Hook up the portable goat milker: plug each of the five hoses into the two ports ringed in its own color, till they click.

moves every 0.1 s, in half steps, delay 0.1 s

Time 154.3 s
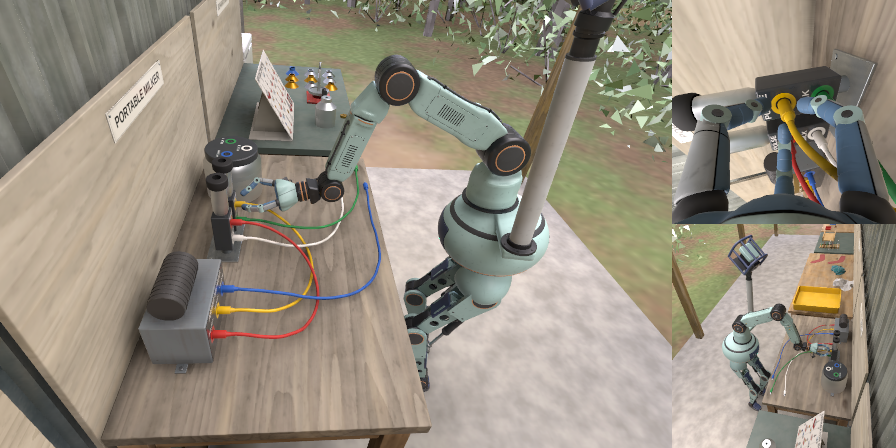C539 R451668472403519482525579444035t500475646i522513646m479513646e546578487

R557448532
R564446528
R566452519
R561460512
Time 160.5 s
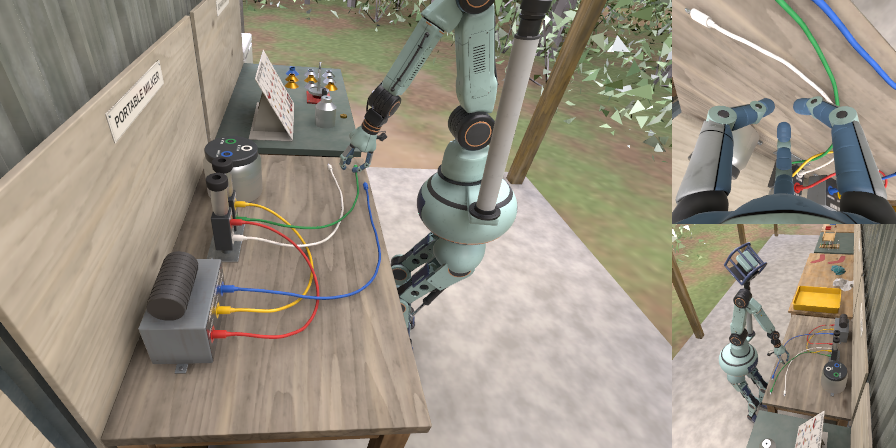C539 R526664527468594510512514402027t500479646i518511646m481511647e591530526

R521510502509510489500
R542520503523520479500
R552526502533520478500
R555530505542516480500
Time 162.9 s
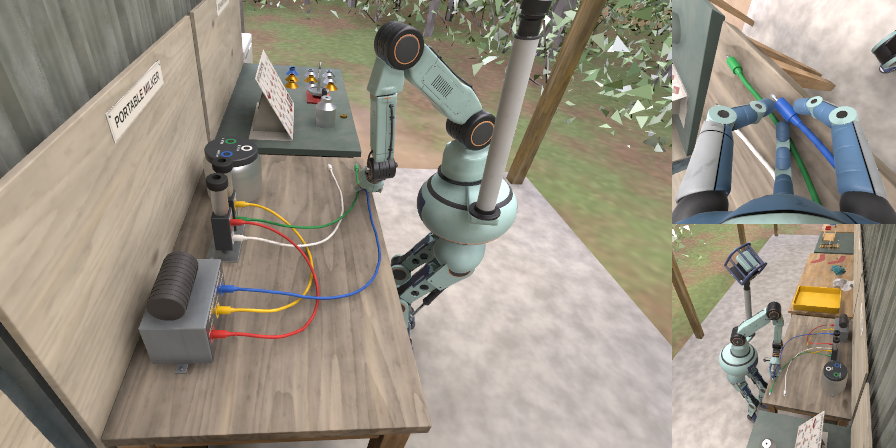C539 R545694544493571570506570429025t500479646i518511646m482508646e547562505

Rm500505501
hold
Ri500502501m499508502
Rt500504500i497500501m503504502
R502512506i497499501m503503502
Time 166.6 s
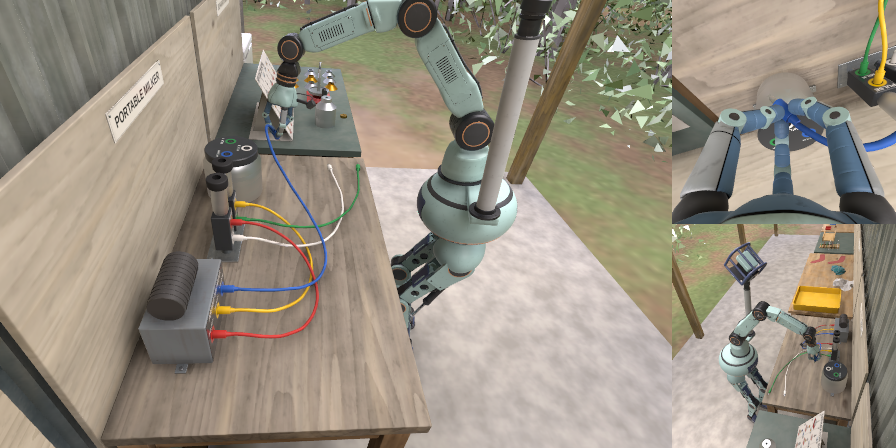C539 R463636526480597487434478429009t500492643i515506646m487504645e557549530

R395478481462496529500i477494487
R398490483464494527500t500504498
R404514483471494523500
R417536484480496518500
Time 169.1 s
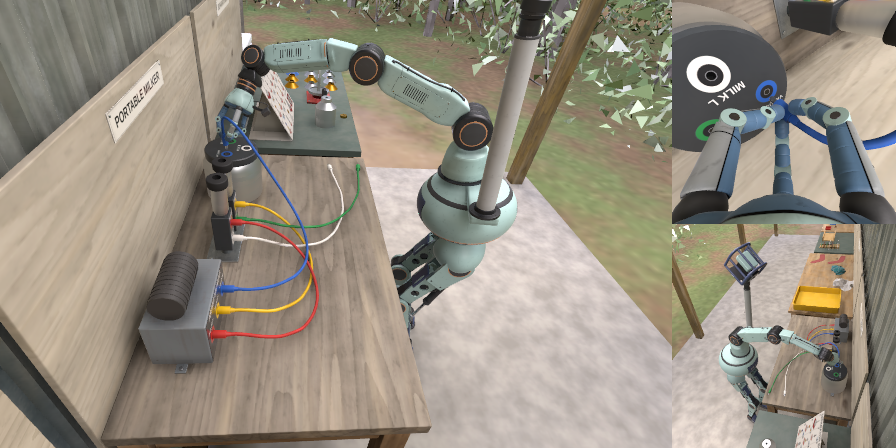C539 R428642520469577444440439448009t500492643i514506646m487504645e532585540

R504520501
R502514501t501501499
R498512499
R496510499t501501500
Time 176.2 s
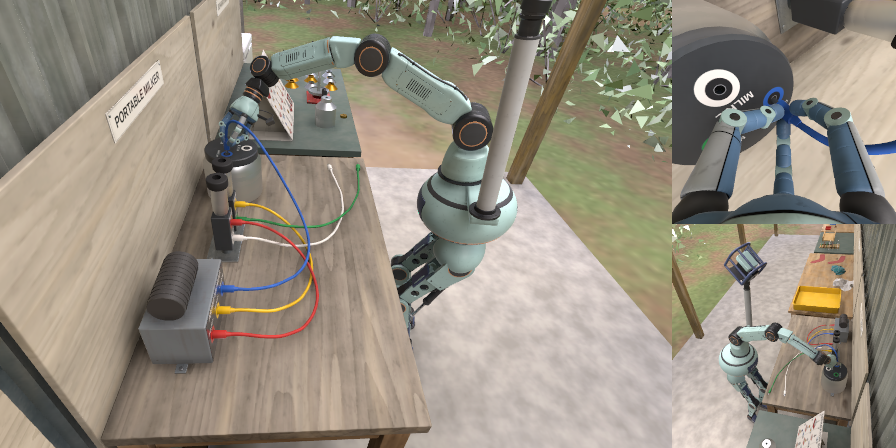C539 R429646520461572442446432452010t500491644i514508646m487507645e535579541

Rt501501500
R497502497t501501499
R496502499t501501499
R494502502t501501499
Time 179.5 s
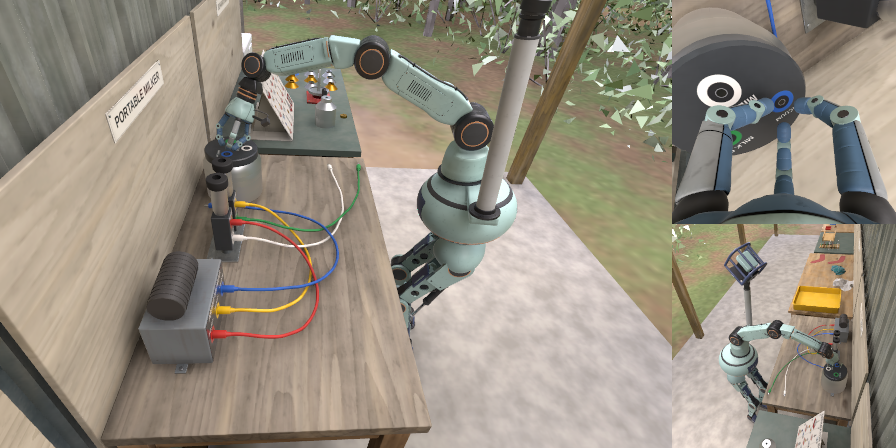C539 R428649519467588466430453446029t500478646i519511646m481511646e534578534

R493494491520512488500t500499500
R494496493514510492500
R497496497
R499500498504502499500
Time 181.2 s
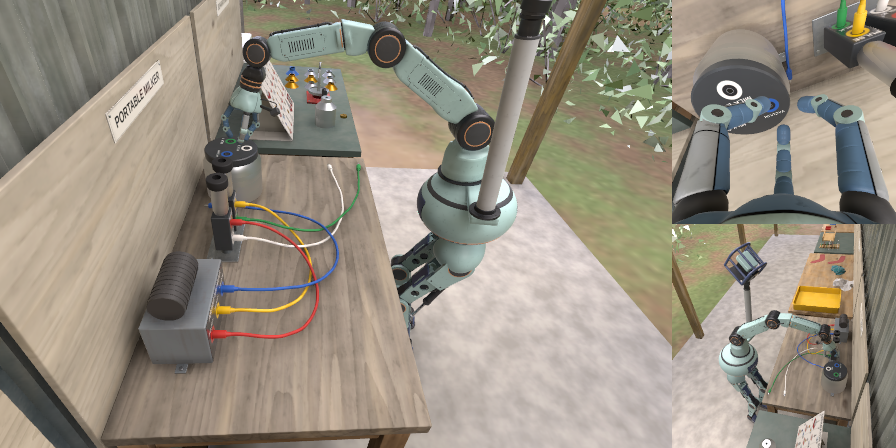C539 R441639510475596487438474426036t500474646i523513647m477513646e542566523

R580590453521454494500
R576590454517454495500
R569590458515454496500
R548592470513460496500
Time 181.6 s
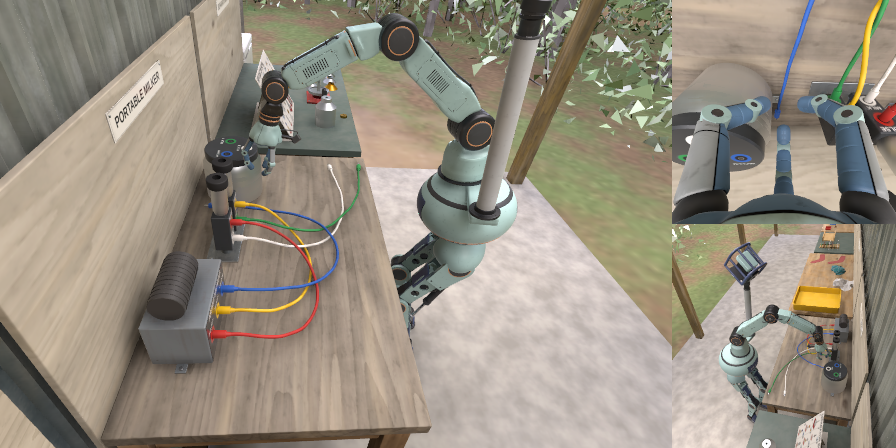C539 R458659500482598495466489407036t500474646i523513647m477513646e546560517

R524588483509472495500
R508574492505486496500
R499558498
R498532501500498500500
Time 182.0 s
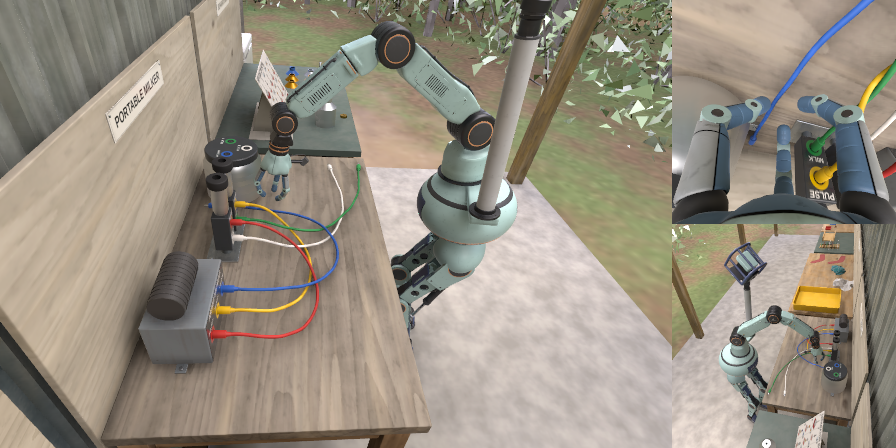C539 R465677496485599499488497401036t500474646i523513647m477513646e543565513

R500512500
R500502500
hold
hold
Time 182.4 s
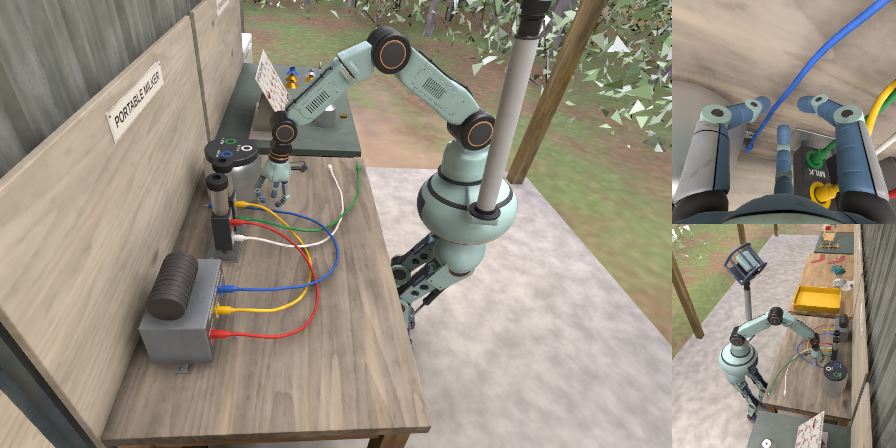C539 R465682496485599498489497401036t500474646i523513647m477513646e541568513

hold
R493512498500504492500
R488526493501508483500
R485536492500510479500
R488536493501510481500
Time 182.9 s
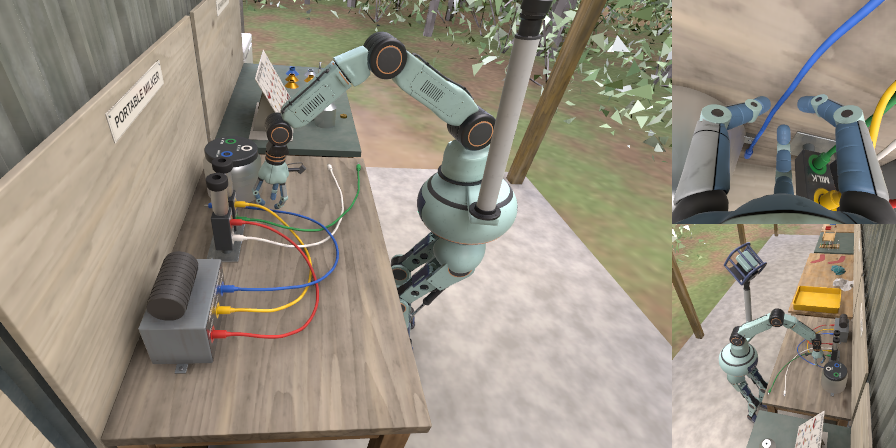C539 R464684495491600499486498401036t500474646i523513647m477513646e538572512

R493534498501506489500
R498534499
R500524500
R500514500
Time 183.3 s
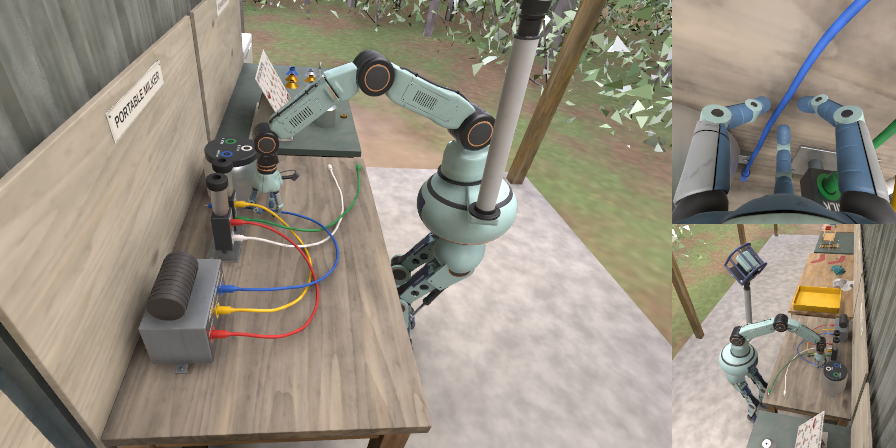C539 R462692494500600500481500402036t500474646i523513647m477513646e533583511

hold
hold
hold
hold
R500502500t500504500i496497500m504498500
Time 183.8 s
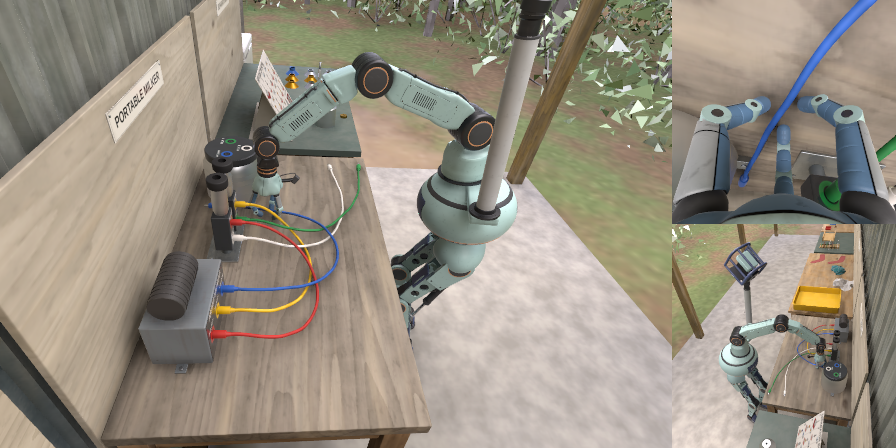C539 R462694494500600500481500402036t500474646i523513647m477513646e533584510

hold
Rt500504500i496497500
Rt500504500i496498500m504498500
Rt500504500i496498500m504498500
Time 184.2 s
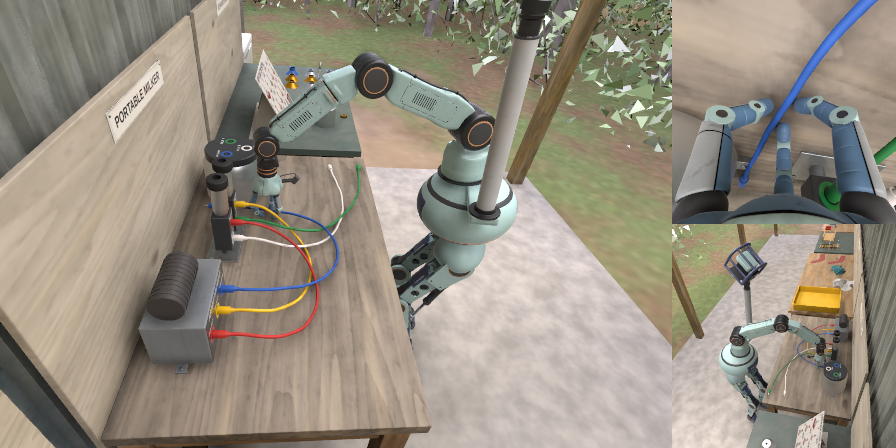C539 R462694494500600500481500402028t500478646i519511647m481511646e533584510

Rt500504500i495498500
Rt500504500i495497500m504498500
Rt500504500i495497500m504498500
Rt500504500i495497500
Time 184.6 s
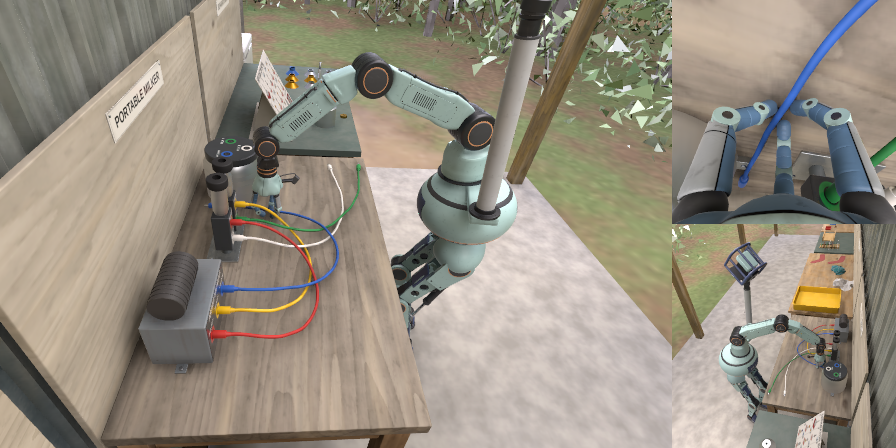C539 R462694494500600500481500402017t500483646i514508647m485508646e533584510

Rt500504500i495497500m504498500
Rt500504500i495497499m504498500
Rt500504500i495497499m504498500
Rt500504500i495497500m504498500
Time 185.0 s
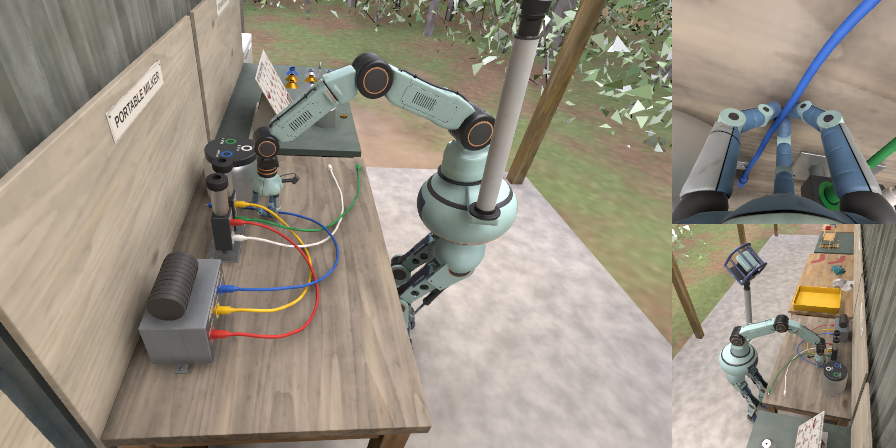C539 R462694494500600500481500402007t500488646i508505647m489506646e533584510

Rt500505500m504497500
Rt500506500i494496500m505497500
Rt500501499i493495498m506496499
Ri497497498m507495499
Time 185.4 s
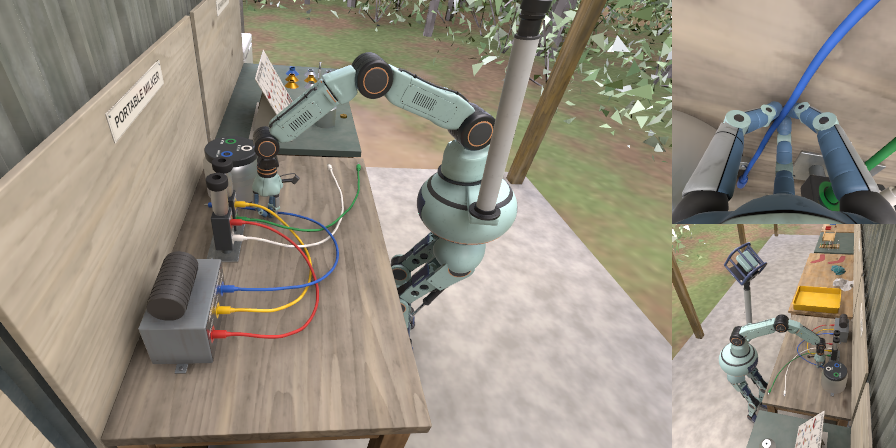C539 R462694494500600500481500402005t500489648i507505649m490506649e533584510

Rt500508496i491494494m508495495
R500500500t500514495i486491491m512492492
Rt500518492i480488486m517490487
R502498499i480487486m517489487
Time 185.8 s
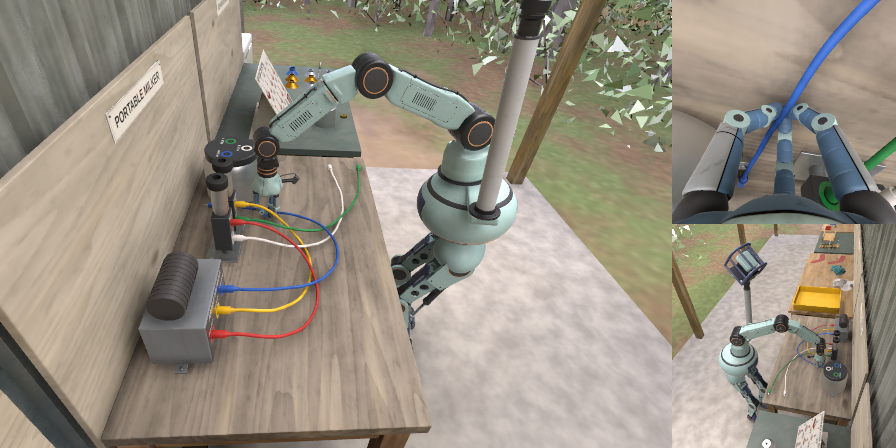C539 R462694494500600500481500402000t500491647i505505648m494505647e533584510

R508486500t500516492
R516472498
R528464496t500515492
R543466496m517489488
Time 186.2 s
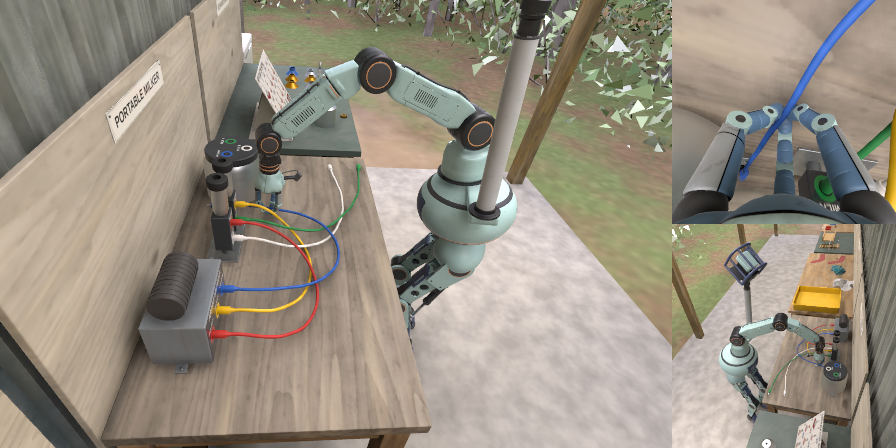C539 R465690494500600500481500402000t500492647i505505648m494505647e534580511

R555472497
R565478496
R574482498499504498500
R579486501499510498500
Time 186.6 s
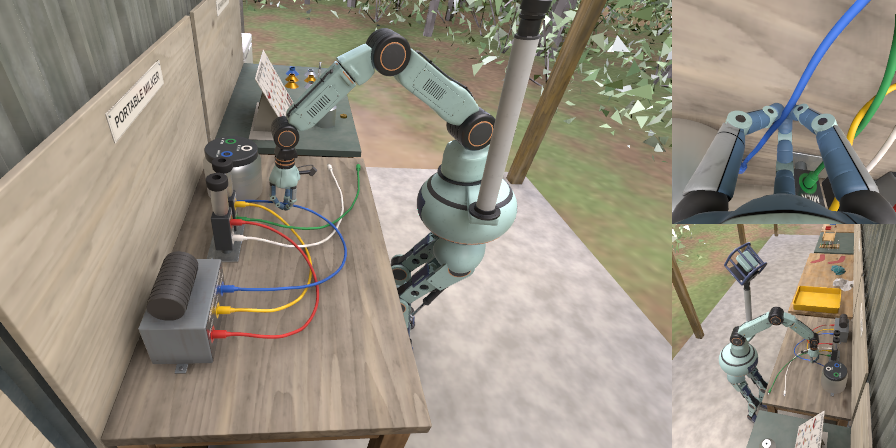C539 R477684493500600500481500402000t500492647i505505648m494505647e541568511

R585488506499522498500
R586490509500536500500
R585492516500544500500
R581494523499544498500
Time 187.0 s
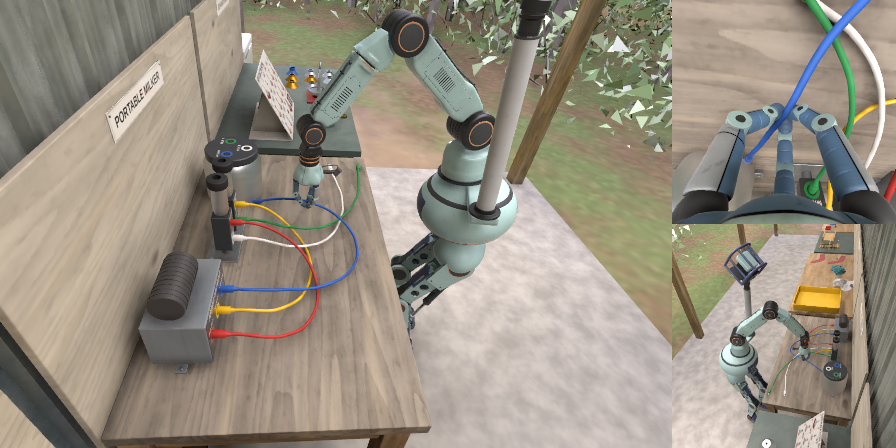C539 R496682495499600500461499408000t500492647i505505648m494505647e550556512

R565498540501544498500
R545502556501542498500
R516512564499540498500
R488522561499534498500
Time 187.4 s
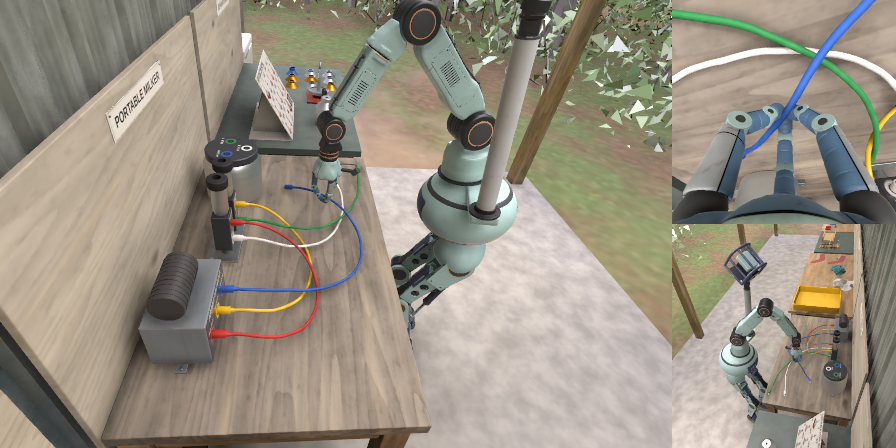C539 R508682503500600500436500423000t500492647i505505648m494505647e557549517

R475532551502520499500
R473536537
R476534525500500500500
R480530518
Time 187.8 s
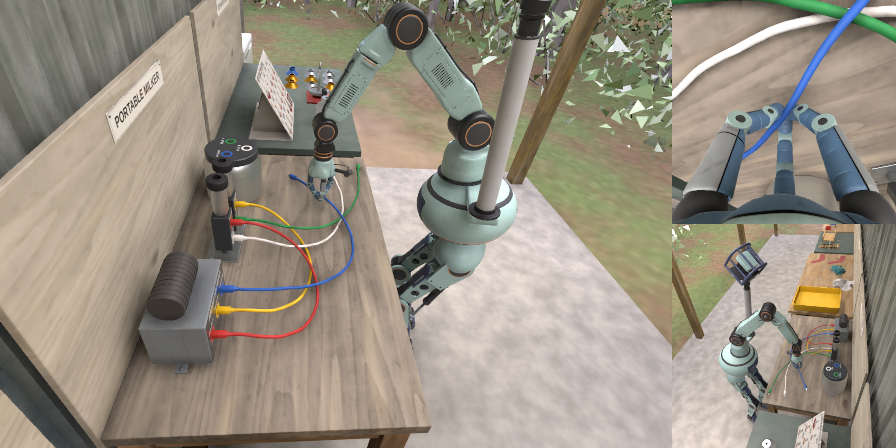C539 R503689515500600500424500434000t500492647i505505648m494505647e552554521

R488516510
R497504503
hold
hold
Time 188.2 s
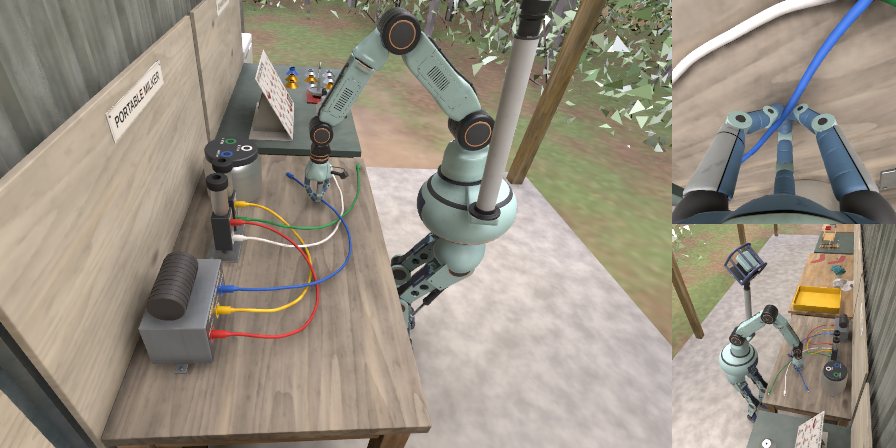C539 R501692517500600500425500434000t500492647i505505648m494505647e548557523

R499504498t500514492i481487487m516489489
R500506500t500504496i492493493m506495494
R505494503t500484500i513505499m487506500
R508478508t500470500i528514499m473514500
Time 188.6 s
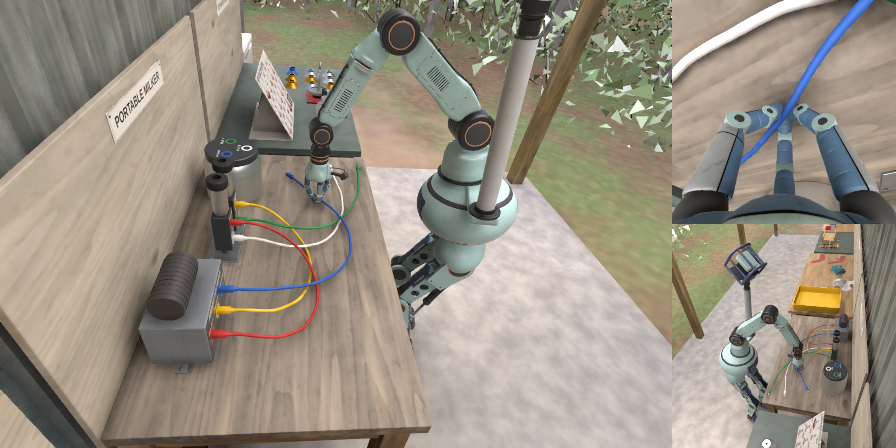C539 R501693517500600500425500434000t500491646i505504647m494505646e548558523

R511462509t500469500i531517500m471516501
R508454508t500481499i522512500m480511500
R505468503t500494500i510506500m491505500
hold
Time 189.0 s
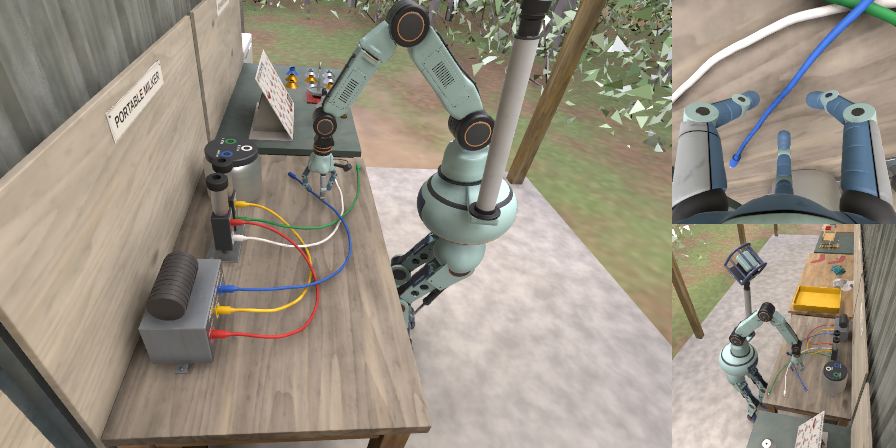C539 R503685518500600500425500434062t500460646i534519647m467519647e553553524

hold
hold
R494478510t500506500i494497500m505497500
R487460520502498501500t500513500i489494500m511494500
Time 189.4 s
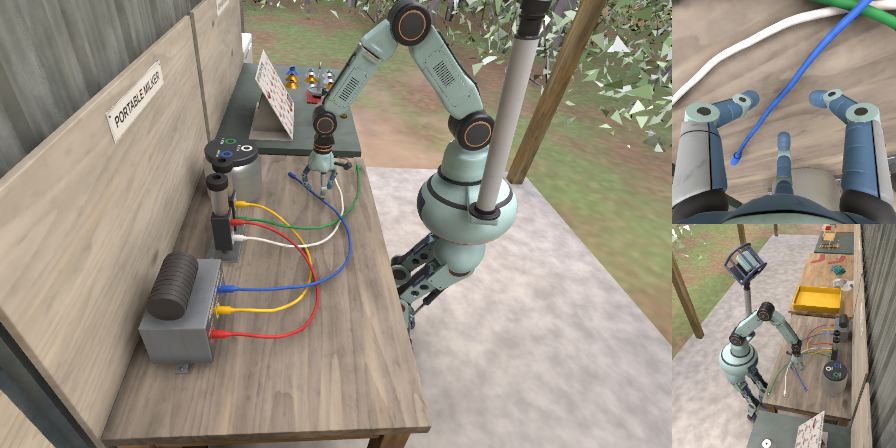C539 R503684518500600500425500434064t500460647i535520647m465520647e554552524

R477462536509486502500t500513500i489494500m511494500
R469476546519470501500t500513500i489493500m511494500
R472488541529456500500t500503499i496498499m503498499
R479494529535448501500t500507498i492495497m508495497
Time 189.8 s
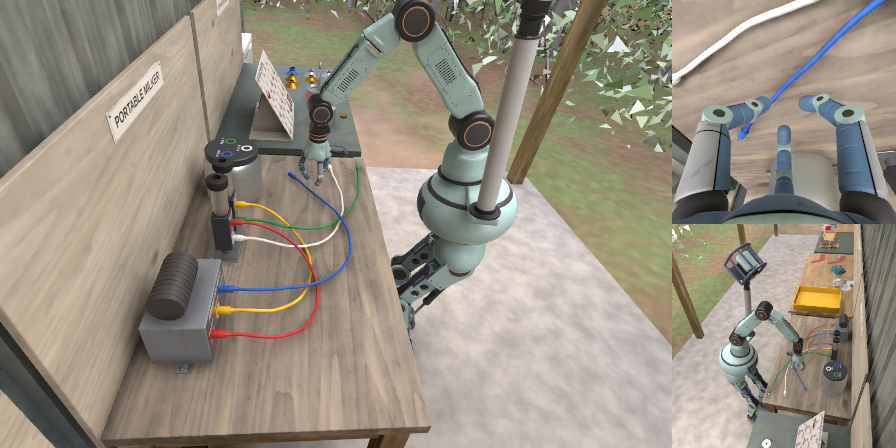C539 R497677527498600509436506424035t500476647i523513647m477513647e556550525

R482494524538444502500t500503499i497498499m502498499
R484496523537444500500t500507498i493496498m507496498
R482500526539444498500t500500501i500500501m501500501
R483502528539444498500t500501500i498499500m502499500
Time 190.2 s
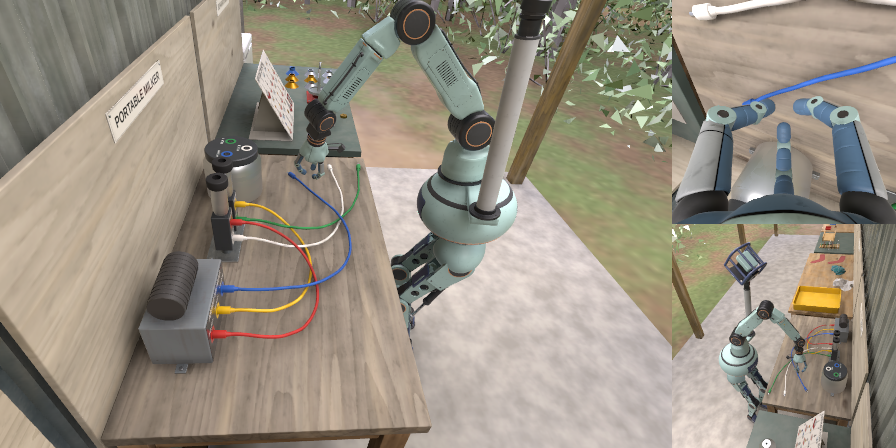C539 R493676533489593534471530409023t500481645i517510645m482510645e555551521

R482504526537444498500t500497501i502501501m497502501
R482506526536444496500i501501501m499501501
R483510528536444494500
R483516528533444493500m500500501
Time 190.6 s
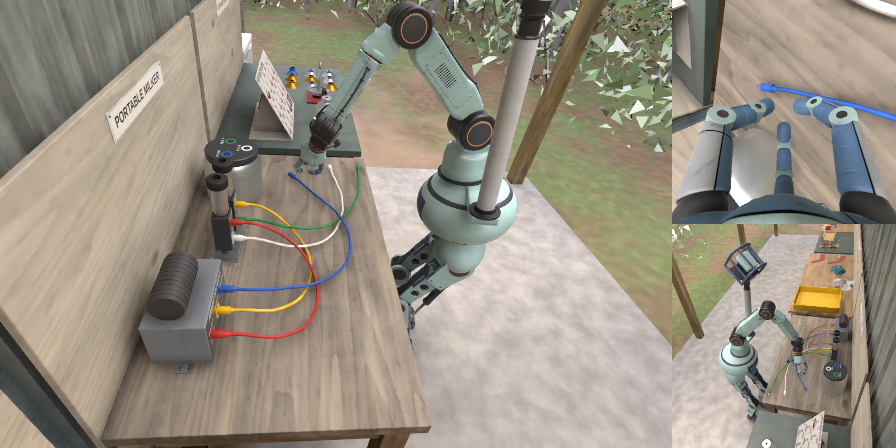C539 R488676540473582550510554417027t500479646i518511646m481511646e553553519

R485522527531442493500
R486528525529446492500
R486536523519460495500
R484540519510478497500
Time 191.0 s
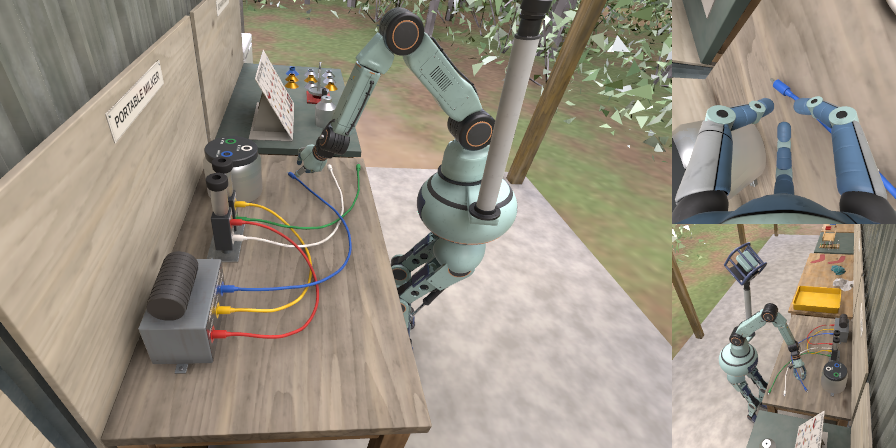C539 R484681545456572553543569442027t500478646i518511646m481511647e549557519

R491528511
R497512505502498499500
hold
R500500500
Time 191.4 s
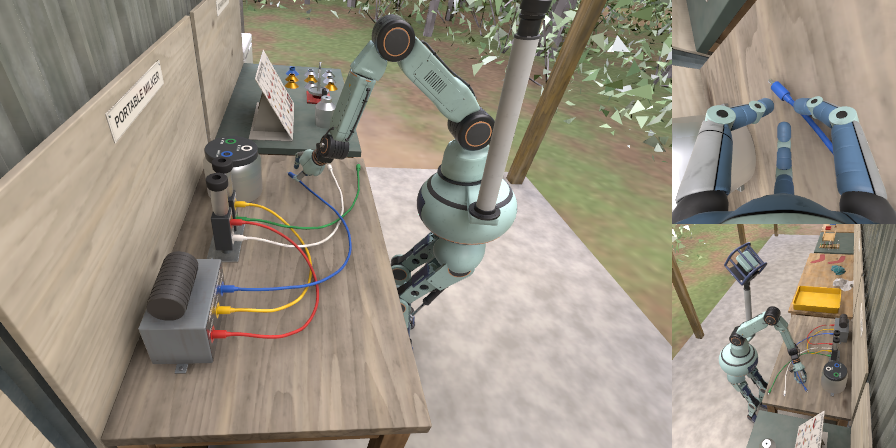C539 R483686547454571553547570447027t500478646i518511646m481511647e545562521

hold
hold
R489508511
R479514522500498500500
R476518527
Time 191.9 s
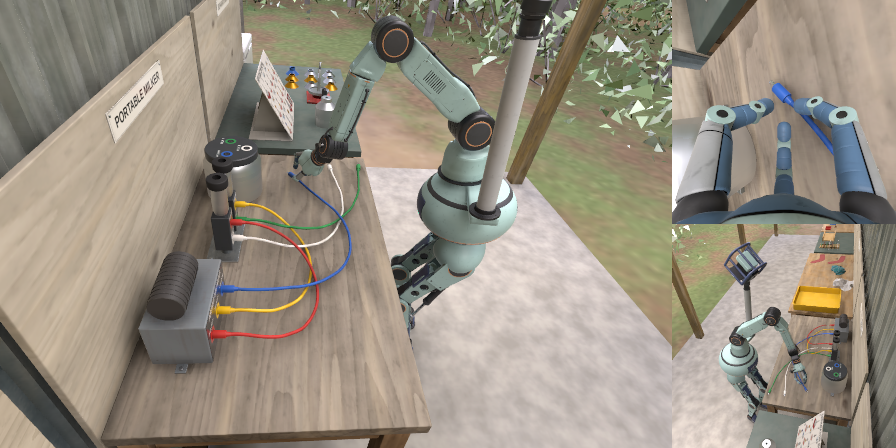C539 R481687549453571553547570447027t500478646i518511646m481511647e544562521

R476516527
R479520522
R484522517
R493522510
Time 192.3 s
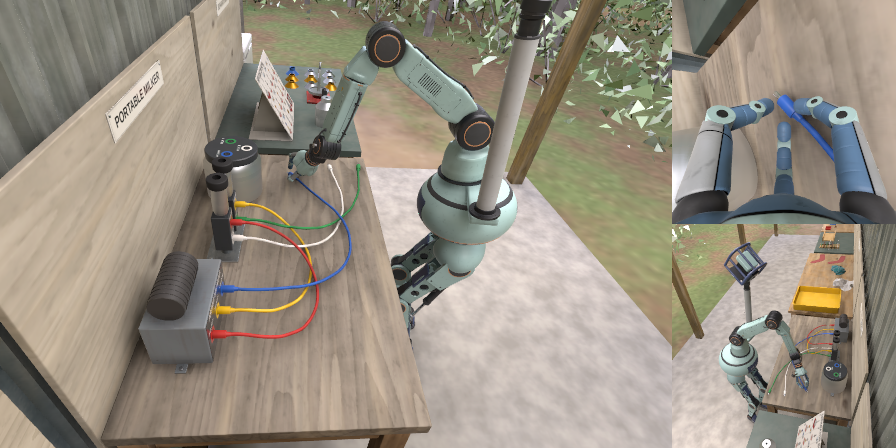C539 R476691554453571552548570447027t500478646i518511646m481511647e541567525

R497516503
R500510500
hold
Rm499503501
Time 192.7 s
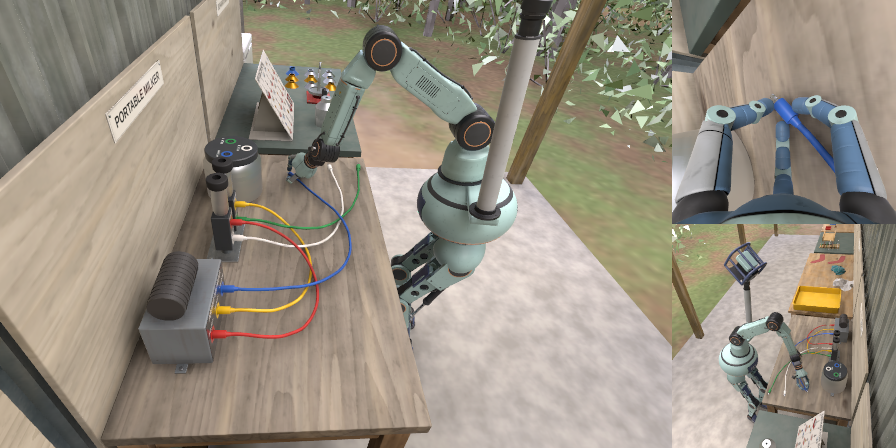C539 R475694555453571552547570447025t500478646i518508646m482508646e539570525

Ri501503501m499504501
Ri501504501
Rt500504500i497501501m503501501
R499510502i496500501m504500501
R499516502
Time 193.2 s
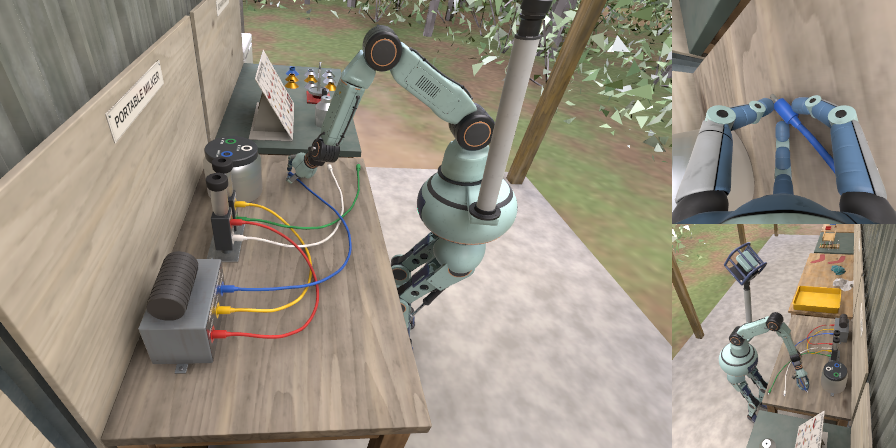C539 R475694555453571552547570447024t500479646i518508646m482508646e539570525

R500514500t500504501i500503501m500503501
Rt500502499i498503500m503503500
R499500502t500506497i492501498m507501498
R501488502i493501498
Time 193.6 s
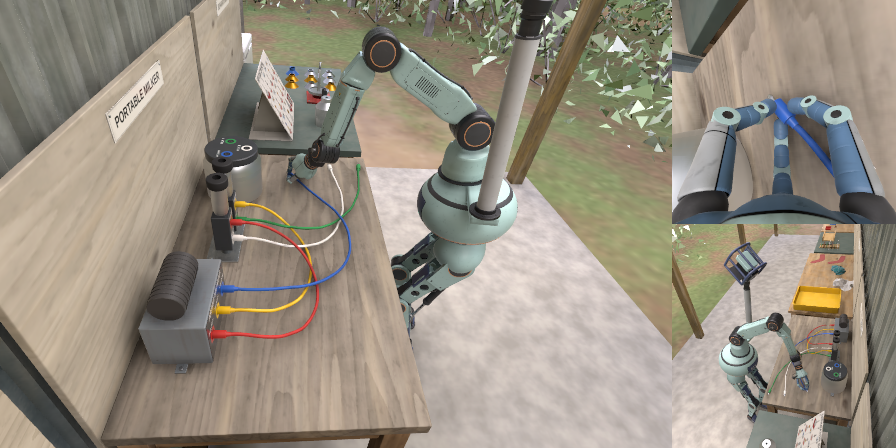C539 R475695555453571552547571447018t500481647i516504645m485504645e538571525

R500472500i492500497m507500497
R500462500i491497496m509497496
R500472500i490496495m510497495
Rt500502499i489495494m511496494
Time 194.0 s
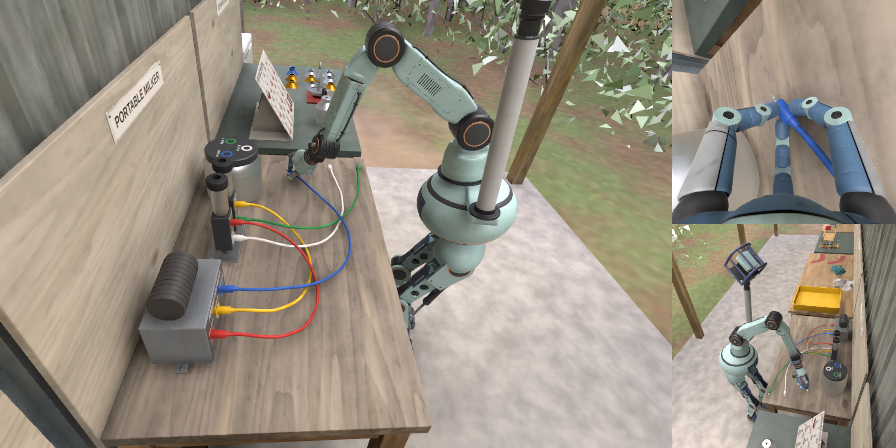C539 R475691555453571552548570447015t500486644i515507646m485506646e541566525

Rt500503499i487495494m512496494
Rt500504498i486495493m513496493
R500496500t500505498i485495492m514496493
R500476500i484495492m515495493
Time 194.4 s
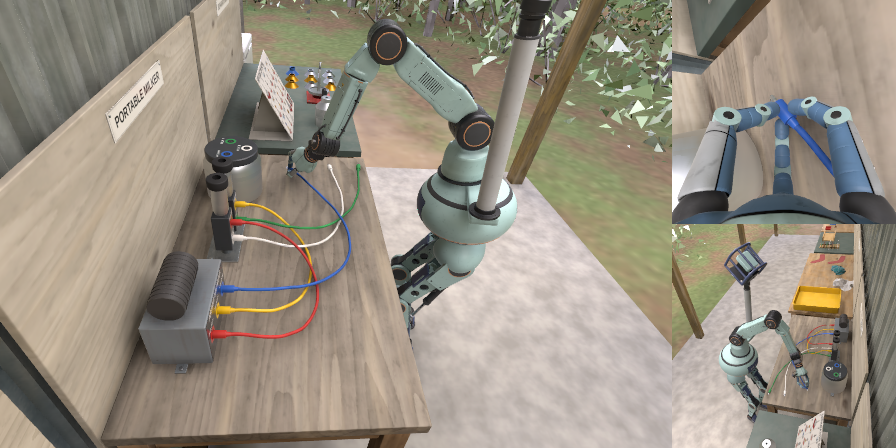C539 R475688555453571552548570447014t500486644i515506645m486505645e542565526

R500452500499504504500t500506498i483494491m516495492
R497432497494518510500t500506497i482494490m518494491
R492418494491532513500t500507497i481493489m519494490
R485416490487540514500m519494489
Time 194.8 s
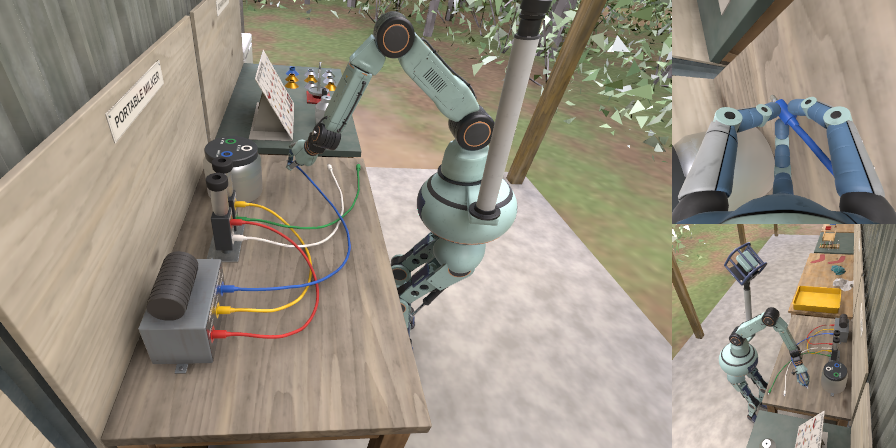C539 R475679555453570554542571443013t500487644i514506645m486505645e547559525

R480420487481544516500i480493489
R474424482478544517500m519494489
R470426481473542516500i480493488
R467430480469540515500
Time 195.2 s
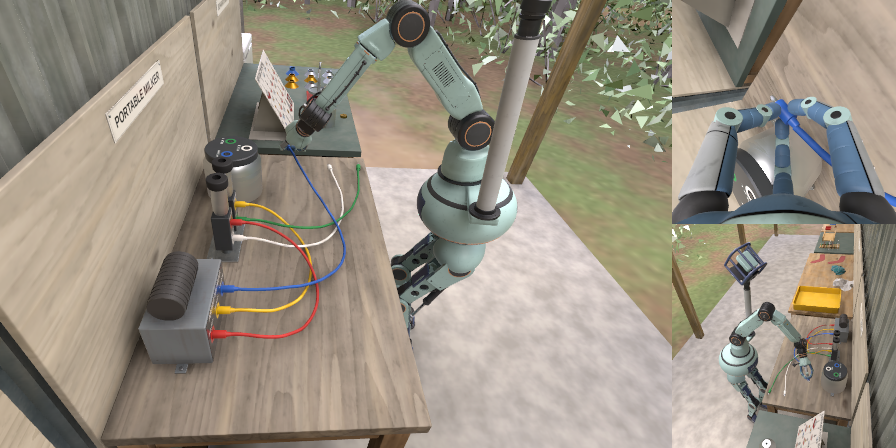C539 R471661552463573557513565425012t500487644i514506645m486505645e554552523

R467434478467538515500t500506497i479493488
R466438476463536515500
R464438477460534513500m520494489
R462442475458530512500i479494488
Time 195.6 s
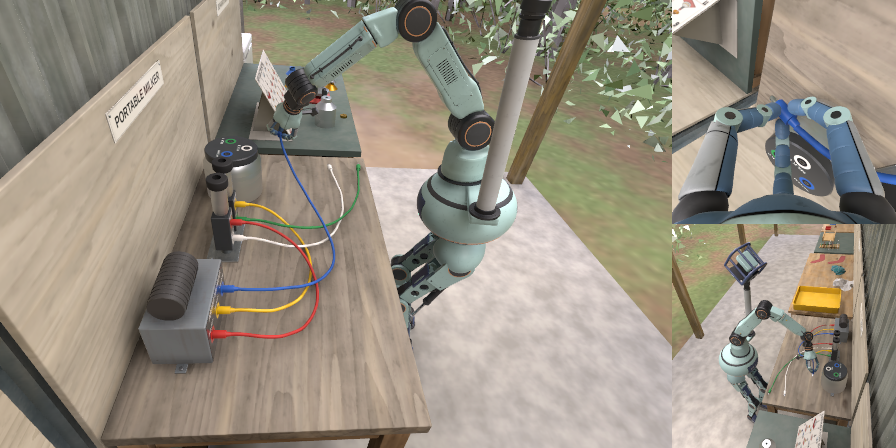C539 R465647547470583547483544412012t500487644i514506645m487505645e557549524

R459444472456528512500
R455448471454524513500
R452452470452522513500t500505498i479495489
R452460468449518512500m520494489
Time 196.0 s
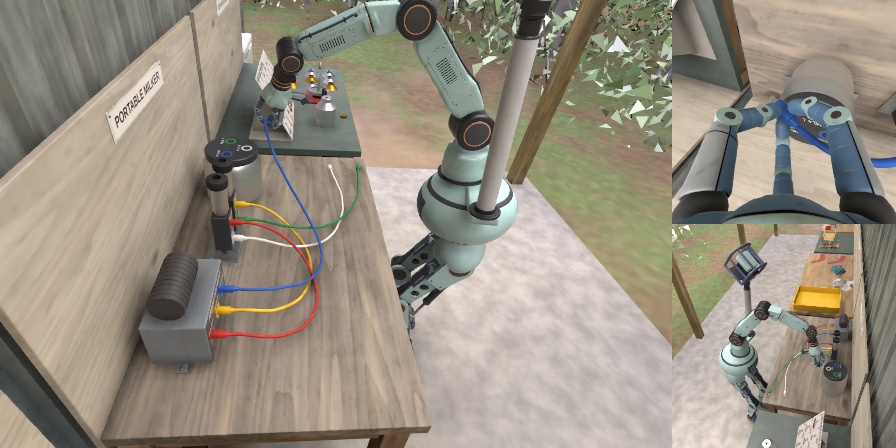C539 R457636541470591528463516408012t500488644i515506645m487506645e557549527

R447466465447514511500i479495488
R444476464447512511500i478495488
R441488460447510511500
R441500458446506509500i478496488
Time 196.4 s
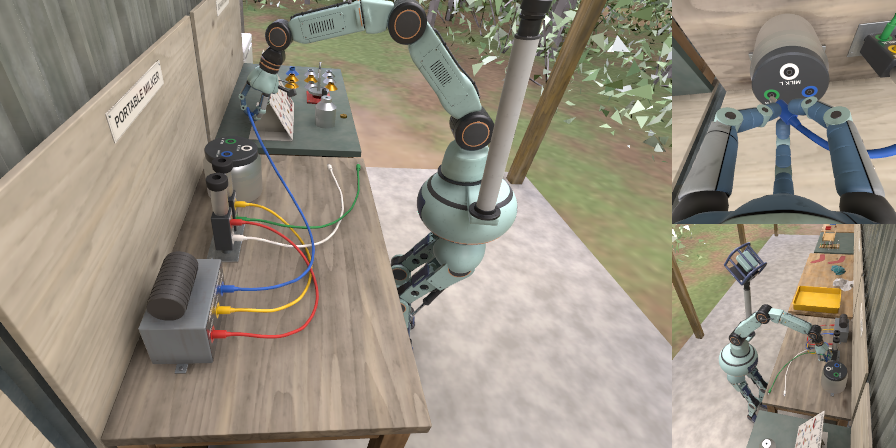C539 R444627531464593493451474416012t500488644i515506646m487506645e552553531

R441510460446504509500
R447534465452504505500t500504498
R454556469459502501500
R472564481473500501500m520494489
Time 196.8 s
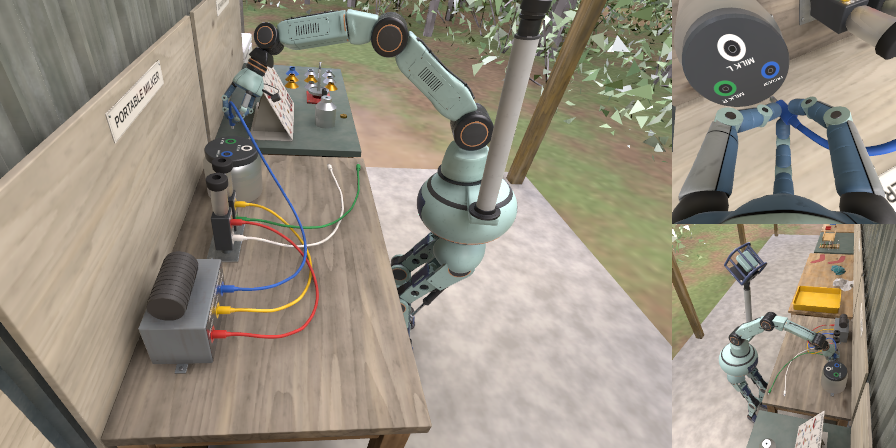C539 R432628522459582461450444434012t500488644i515506646m487506645e543565536

R490560493i477496487
R499538498498502499500
R502518499i477497487
R500506500500500500500
